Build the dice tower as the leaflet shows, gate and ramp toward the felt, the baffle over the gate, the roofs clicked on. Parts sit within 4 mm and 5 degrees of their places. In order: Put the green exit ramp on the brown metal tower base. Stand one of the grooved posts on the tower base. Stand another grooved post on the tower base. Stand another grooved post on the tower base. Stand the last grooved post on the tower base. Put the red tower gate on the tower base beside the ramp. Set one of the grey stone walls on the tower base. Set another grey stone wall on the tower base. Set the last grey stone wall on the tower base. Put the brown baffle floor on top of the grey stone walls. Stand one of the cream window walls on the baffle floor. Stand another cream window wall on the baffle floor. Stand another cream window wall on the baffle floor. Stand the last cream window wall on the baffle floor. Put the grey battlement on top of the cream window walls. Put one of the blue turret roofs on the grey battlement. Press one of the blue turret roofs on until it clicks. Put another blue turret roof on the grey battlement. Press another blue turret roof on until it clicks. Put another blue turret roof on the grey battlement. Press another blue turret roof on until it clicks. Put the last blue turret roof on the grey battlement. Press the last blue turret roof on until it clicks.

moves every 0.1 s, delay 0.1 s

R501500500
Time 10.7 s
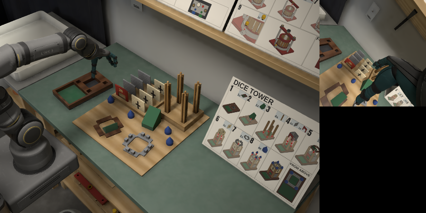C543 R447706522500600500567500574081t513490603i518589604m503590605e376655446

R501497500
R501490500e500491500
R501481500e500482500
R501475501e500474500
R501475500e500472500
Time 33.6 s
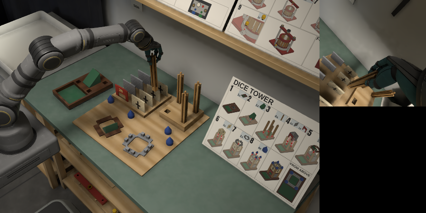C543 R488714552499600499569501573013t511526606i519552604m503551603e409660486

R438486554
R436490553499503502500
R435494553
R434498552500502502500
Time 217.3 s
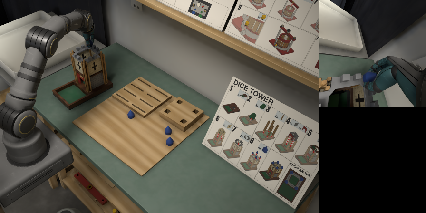C543 R421728601499600501506499600025t512519605i520558605m505556605e405662500

R500488499t500498500i500503500m500503500
R500485499499500500500t500497500i500503500m500503500
R500484499i500501500m500503500
R500488499499500499500
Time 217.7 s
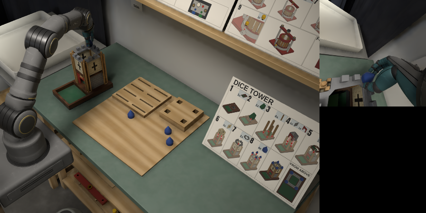C543 R420725601499600501506499600030t512517604i520561605m505559605e404661500

Rt501500500i500501500
hold
hold
hold
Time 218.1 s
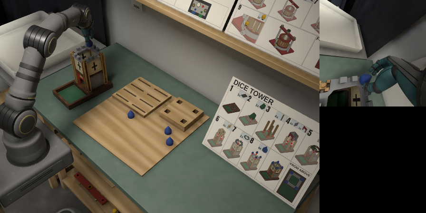C543 R420723601500600500506500600032t513517604i520562605m505561605e404661499

R501499500t500506500i500495500m500495500
R501498500t500511500i500489500
Rt500505500m500495500
R500500499t500504500i500495500m500495500
R500503499t500503500i500498500m500495500
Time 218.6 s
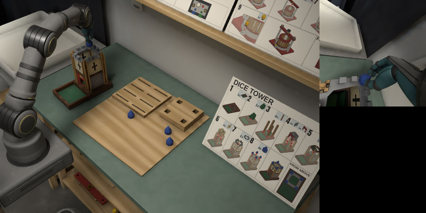C543 R420723601500600500506500600016t513525605i520552605m505554605e404661500

R500505499t500503499m500499499
R501507499t501509498i499495499m500497499
R501508499t500501500i500499500m500499500
R501510499t501506499i500497499m500496499
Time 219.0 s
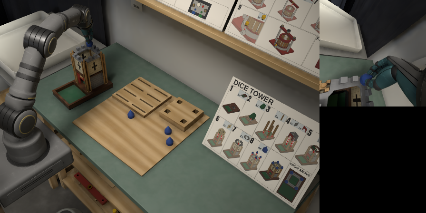C543 R420724601500600501506499600012t513527604i520551605m505553605e404661500

R501512500
R501511500
hold
hold
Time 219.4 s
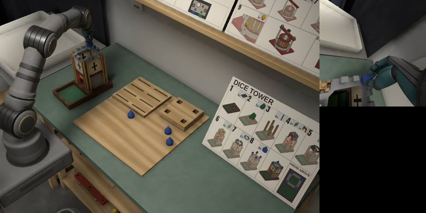C543 R420725601501600501506499600014t513526605i520550605m505554605e404661500

R501509499
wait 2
R501504499t500506499i499499500m500496499
R501499499t500502500i500499500m500499500
R502495499t500499500i500501500m500501500
R502491500t500498500i500501500m500501500
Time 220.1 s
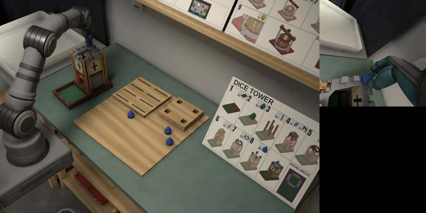C543 R420725601500600500506500600015t513525605i520551605m505554605e404661500

R502484500t500498500i500502500m500502500
R502478498t500497500i500503500m500503500
R507476494500504500500t500493500i500509500m500508500
R515476486500508500500t500488500i500514500m500513500
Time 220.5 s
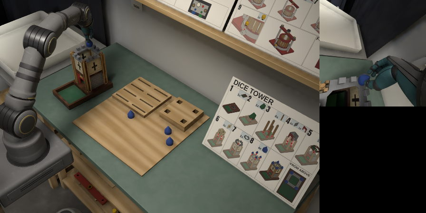C543 R420720601500600500506500600020t513523605i520554605m505557605e403660499

R528478474500516500500t500486500i500516500m500514500
R539480462500523501500m500509500
R546486451500530501500
R550493445500535501500
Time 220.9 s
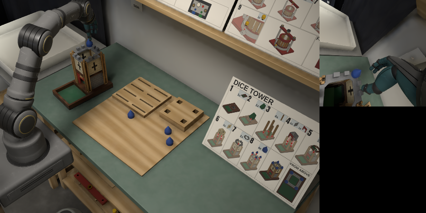C543 R429713593500600500524500597049t513509605i520570605m505571605e401654491

R549502443499538500500
R546509443499539500500
R542516445499539500500
R539521447499539500500
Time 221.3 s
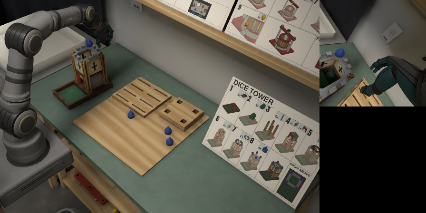C543 R444714575499600500561500579051t513508605i520571605m505571605e396649483

R536527449499540500500
R533531450499540500500
R530536451499540500500
R528540452500540500500
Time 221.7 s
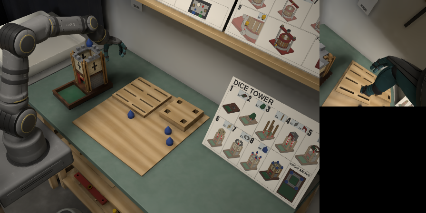C543 R455722558499600500589501546051t513508605i520571605m505571605e394648482

R527546453500539500500
R525550454499539499500
R523556456499538500500
R519560460499536500500
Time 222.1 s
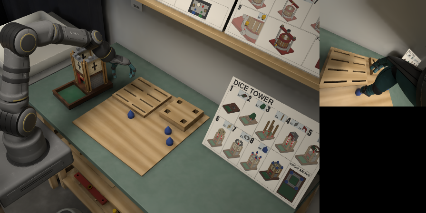C543 R464739542499600501600501499051t513508605i520571605m505571605e395651488

R515558467500530500500
R511553476500524499500
R506541486500516499500
R503531493
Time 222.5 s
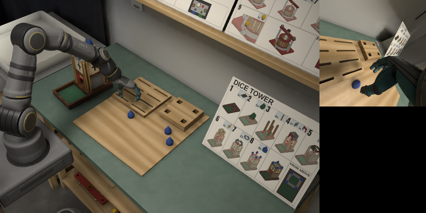C543 R468755533499600501596501471051t513508605i520571605m505571605e398658498

R501518497500504500500
hold
hold
hold
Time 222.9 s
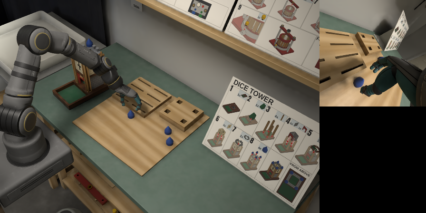C543 R469761532499600501594501466051t513508605i520571605m505571605e399660501

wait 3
R500508500499500499500t500504500i500495500m500495500
R500517501
R499527501i500495500m500495500
R500531501t500503500i500495500m500495500
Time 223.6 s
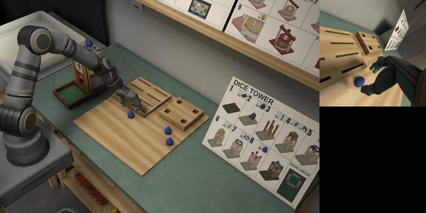C543 R468764532500600500594500466044t513511605i520567605m505567605e399663504

R500529500t500504500i500495500m500495500
R501522500i500495500m500495500
R500513500500500500500t500504500i500495500m500495500
Rt500505500i500495500m500495500
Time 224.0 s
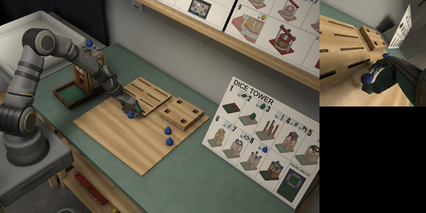C543 R468773532500600500594500466034t513514605i520561605m505561605e400668508

Rt500506500i500495500m500495500
Rt500506500i500495500m500495500
Rt500506500i500495500m500495500
Rt500503499i499499499m500499499
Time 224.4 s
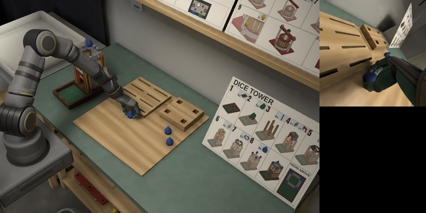C543 R468774532500600500594500466024t513519605i521556606m505556606e400668509

R501498500t500509498i499497499m500497499
R501495500t501515496i499494498m500494497
R500485501t501518495i499491498m500492497
R498474503500499500500
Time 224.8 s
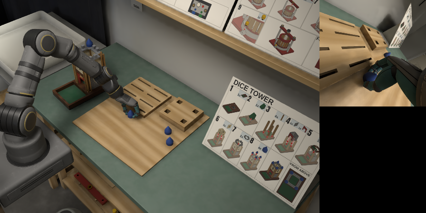C543 R468772533500600500594500466022t513521604i520556605m505556605e400667508

R494460510500497500500i498490497m500492497
R488447520500495500500
R481437530500493500500
R475433539500492500500
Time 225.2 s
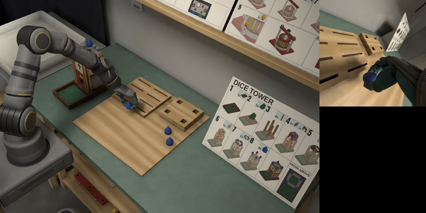C543 R465758538500600500595500470022t512521605i520556605m505555605e397660501

R471435545500491500500
R468439551500490500500
R465443555500490500500
R462448559500490500500
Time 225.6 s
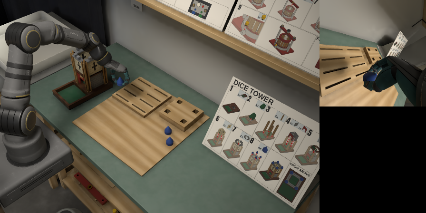C543 R455737553501600500598499480022t512521605i520555605m505555605e392655496

R461455561500491501500
R460463563500491501500
R462473559500493501500
R466483553500494500500
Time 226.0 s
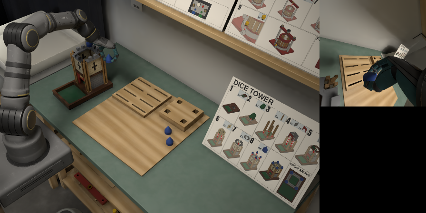C543 R443724573500600500599500490022t512521605i520555605m505555605e390658501

R474493540500496500500
R483502527501497500500
R492506514
R497506506
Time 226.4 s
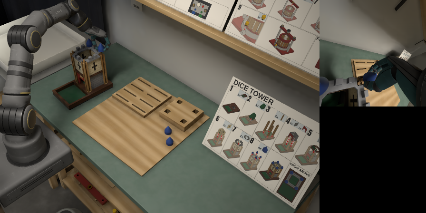C543 R435723584500600500600500494022t512521605i520555605m505555605e388664508

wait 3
R501499499
hold
Rt503517495i499491498
hold
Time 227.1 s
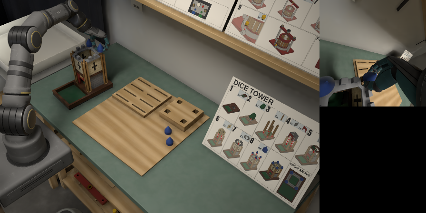C543 R435724585500600500600500494022t513521605i520556605m505555605e388665508

hold
hold
R500499499
R500500499
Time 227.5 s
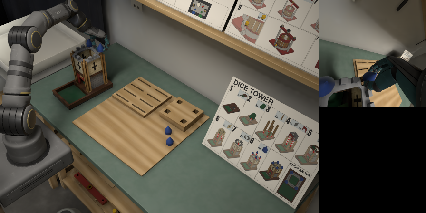C543 R435724585500600500600500494021t514522604i520556606m505555605e388665508

R500503499500500499500
R500505499
R501507499
R501507499
R501507499t501516496i499490497
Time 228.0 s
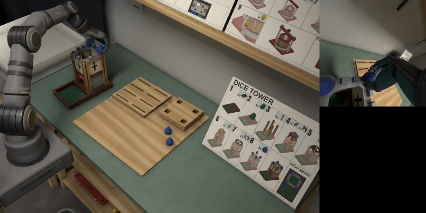C543 R435726584501600500600499494021t514522604i520556606m505555605e388665508

R501506499
hold
hold
hold
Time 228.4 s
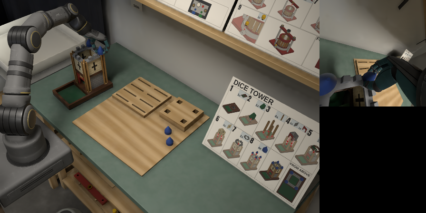C543 R435728584501600500600499494022t513521605i521555605m505555605e388665509

hold
R501500500t500509498i499495499m500496499
R501501500t501500500i500499500m500499500
R501500500t500499500i500501500m500501500
R501498499t500499500i500502500m500502500
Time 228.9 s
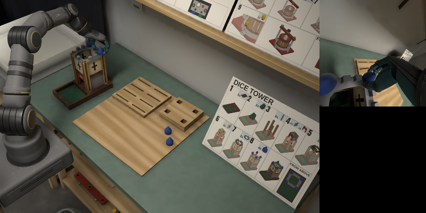C543 R435728584501600500600499494024t513519605i521556606m505556605e388665509

R501494499500500501500t500499500i500503500m500503500
R501489499t500498500i500503500m500503500
R501486499t500496500i500504500m500504500
R501485499500500501500
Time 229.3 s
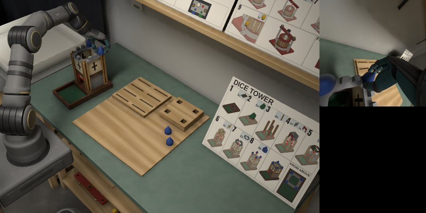C543 R435725584500600500600500494030t513517605i521560606m505559605e388665508

R501489499t500499500
Ri499501500
Rt500501500i499500500
hold
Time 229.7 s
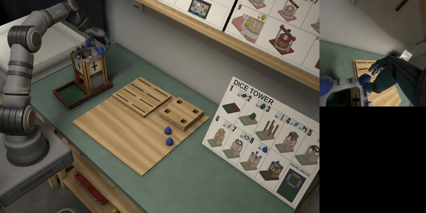C543 R435723584500600500600500494033t513516605i520562606m506561606e388664508

hold
R500498500t499506500i500494500m500494500
hold
Rt500506500i500493500m500494500
R501500499t500506500i500493500m500494500
R501503499t500505500
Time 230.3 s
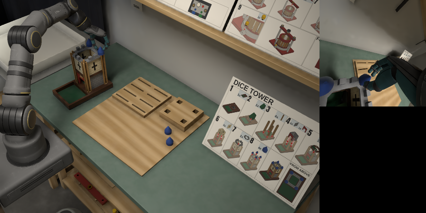C543 R435723584500600500600500494018t513523605i520554606m505554606e388664508

R501505499t500502499i500497499m500498499
R501506500t500506498i499496498m500496498
R501507500t500502500i500500499m500499500
R501509499t500504499i500498500m500498500
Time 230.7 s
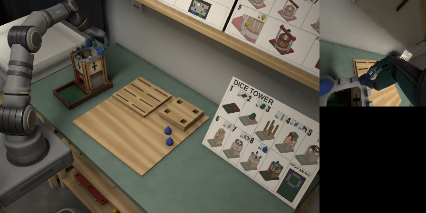C543 R435724584500600500600500494012t513526604i520550605m506551605e388665508

R501511499t501507498i500497500m500497499
R501511499
hold
hold
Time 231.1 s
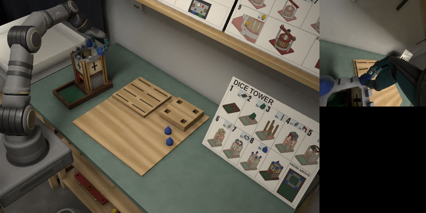C543 R435725584500600501600500494014t512525604i521551605m506552605e388665508

R500508500
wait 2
R500503500t501504499i499498499m500498499
R500498500t500499500i500499500m500499500
R501494500i500501500m500501500
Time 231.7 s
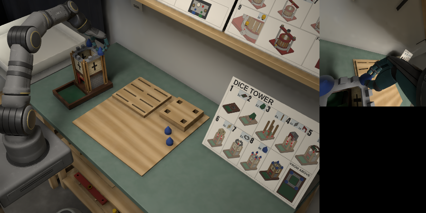C543 R435725584500600501600500494015t512524604i521551605m506552605e388665508

R501490500t500498500i500502500m500502500
R501484499t500498500i500503500m500503500
R502479498t500495500i500508500m500506500
R508480492t500490500i500512500m500511500
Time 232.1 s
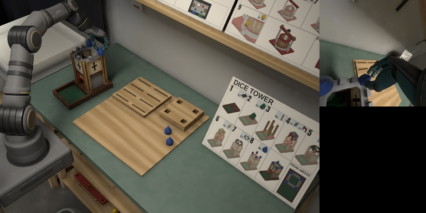C543 R435722584500600500600500494019t512522604i521553605m506555605e388664508

R516485484t500486500i499516500m500515500
R528493471m500512500
R539499460e512479473
R549505450
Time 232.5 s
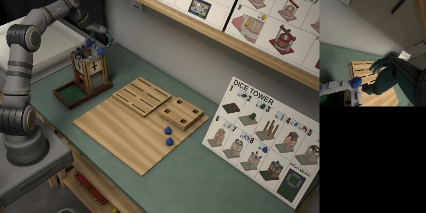C543 R440717579500600500600500494048t512509604i520569606m506569605e390659502

R554510444i500501500
R556515442
R556519442499501500500
R556523442
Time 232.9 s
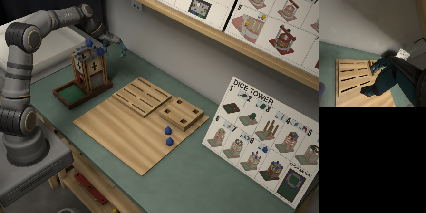C543 R459721559500600500600500494051t512507604i520571605m506571605e394654493

R556526442
R555529443
R554531444500501500500
R553533445
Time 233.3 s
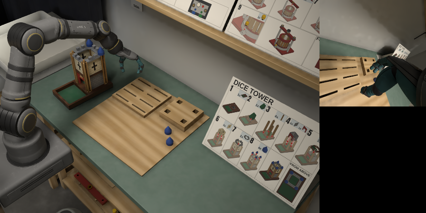C543 R475729543500600499600500493051t512507604i520571605m506571605e400653489

R552535446
R551538447
R550541448500501500500
R547542450
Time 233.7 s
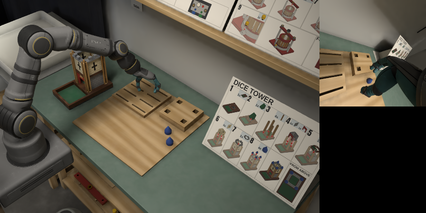C543 R493742524499600499600501492051t512507604i520571605m506571605e408656489

R544542454
R536538462
R528534471
R518527482
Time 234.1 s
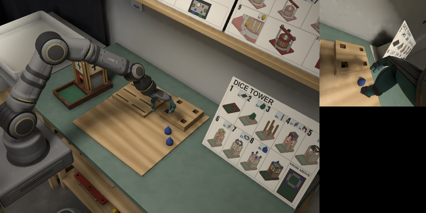C543 R506755511499600499600501492051t512507604i520571605m506571605e419663489

R510522490
R504514496
hold
hold
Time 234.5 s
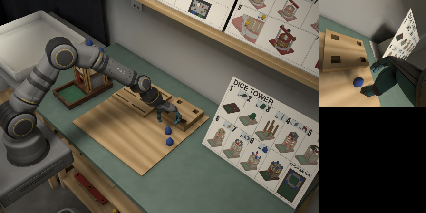C543 R508761508499600499600501492051t512507604i520571605m506571605e422666490

hold
hold
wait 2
R500508500t501506500i500495500m500495500
R500517500501500499500
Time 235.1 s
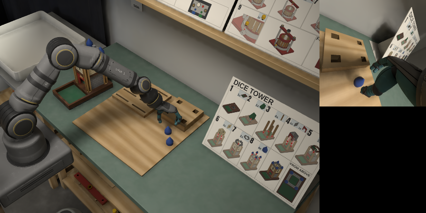C543 R508762508499600499600501492046t512510604i520569606m506569605e422666490

R500528500m500495500
R500532501t500504500i500495500m500495500
R500529500t500504500i500495500m500495500
R500523500t500504500i500495500m500496500
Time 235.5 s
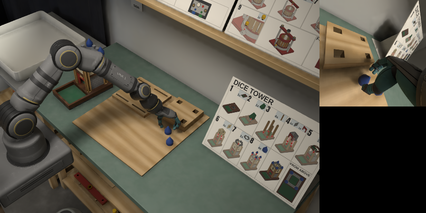C543 R508770508500600500600500492036t513514604i520563606m506563605e424672494

Rt500504500i500494500m500496500
Rt500504500i500494500m500496500
R500502500t500504500i500494500m500496500
Rt500504500i500494500m500496500
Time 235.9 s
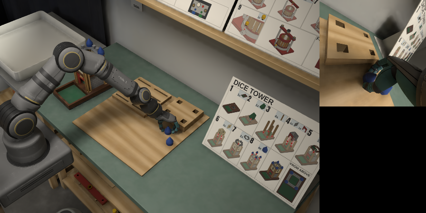C543 R508774508500600500600500492026t513519604i520556606m506558605e425674496

Rt500499500i500499499m500496500
Rt499500500i500498499m499500500
Rt500507499i499496499m500498499
Rt501514497i499493499m500496499
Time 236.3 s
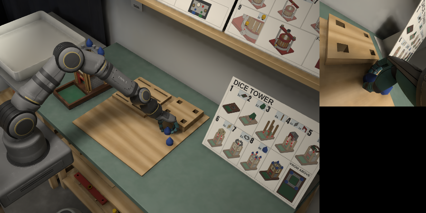C543 R508774508500600500600500492024t512519605i520554605m505557605e425674496

Rt502515496i499493498m500494498
Rt501514497i499492498m500493498
Rt501514497
Ri499492498m499492498
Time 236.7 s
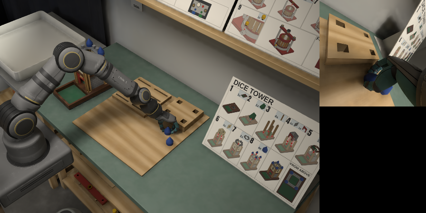C543 R508774508500600500600500492021t513521604i520553605m506556605e425674496

Rt502515496m499492497
hold
Rt502516496i499492498
R500496500
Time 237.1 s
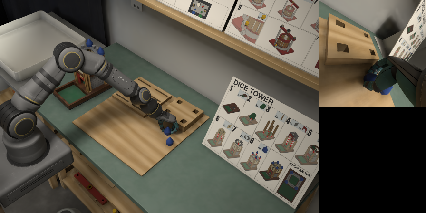C543 R508774508500600500600500492021t513521604i520553605m505555605e425674496

R499491500
R495481503
R489473508
R478462517
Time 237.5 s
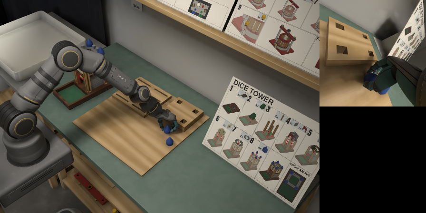C543 R507769509500600500600500492021t513521604i520553606m505555605e423671495

R467455525
R457450532
R451449537e455467492
R447451539e456470489
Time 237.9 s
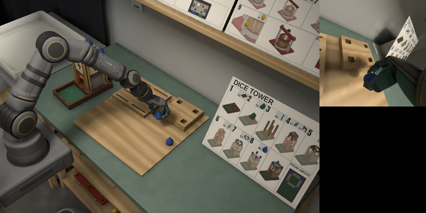C543 R495755518501600500600499492020t513521604i520553606m505555605e410660494

R445454541e459474486
R443457542
R442459543
R440462544
